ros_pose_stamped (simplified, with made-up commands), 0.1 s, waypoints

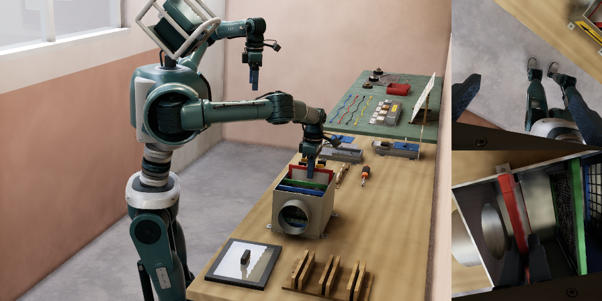R 515 40 153, 0 0 -100, -38 -92 0, 7. L 322 258 426, 1 0 -100, 0 -100 0, 110. Base. Camera 125 -1867 870, 5 95 -31, 100 -4 3
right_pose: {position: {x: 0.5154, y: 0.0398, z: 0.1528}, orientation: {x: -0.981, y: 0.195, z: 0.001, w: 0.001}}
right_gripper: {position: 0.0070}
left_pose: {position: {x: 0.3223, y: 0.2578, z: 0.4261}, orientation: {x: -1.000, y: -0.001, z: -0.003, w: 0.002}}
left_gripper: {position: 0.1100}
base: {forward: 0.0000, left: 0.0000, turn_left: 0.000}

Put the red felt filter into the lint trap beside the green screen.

right_pose: {position: {x: 0.5153, y: 0.0401, z: 0.1207}, orientation: {x: -0.981, y: 0.194, z: 0.001, w: 0.003}}
right_gripper: {position: 0.0000}
left_pose: {position: {x: 0.3225, y: 0.2578, z: 0.4260}, orientation: {x: -1.000, y: 0.000, z: 0.000, w: 0.000}}
base: {forward: -0.0006, left: -0.0004, turn_left: 0.000}
